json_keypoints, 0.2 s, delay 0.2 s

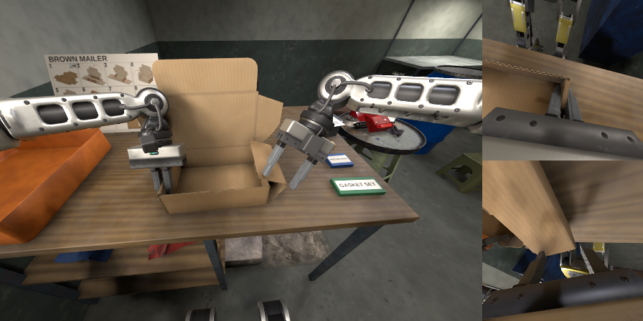R 367 -122 95, -35 50 -80, -20 -87 -46, 65. L 375 156 51, -49 0 -87, -2 100 0, 8. Base. Head -5 42. Camera 123 -7 375, 74 -7 -67, -9 -100 0
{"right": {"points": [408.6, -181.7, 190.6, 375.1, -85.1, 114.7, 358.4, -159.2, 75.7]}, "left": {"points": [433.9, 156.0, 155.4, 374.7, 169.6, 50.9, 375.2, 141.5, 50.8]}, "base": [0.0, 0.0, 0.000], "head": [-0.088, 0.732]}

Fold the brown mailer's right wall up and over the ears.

{"right": {"points": [422.0, -133.4, 176.2, 376.1, -50.5, 93.9, 361.5, -117.7, 67.3]}, "left": {"points": [433.2, 156.0, 153.5, 374.4, 165.0, 48.8, 374.6, 145.0, 48.8]}, "base": [-0.1, -0.1, 0.000], "head": [-0.087, 0.731]}
